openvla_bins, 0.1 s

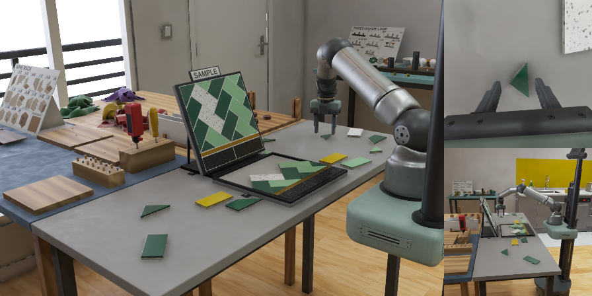R 408 -69 1946, 3 95 31, 89 11 -44, 57. Base. Camera 581, -3 -95 -31

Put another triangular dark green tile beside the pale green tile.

128 130 129 128 128 128 132 128 128 128
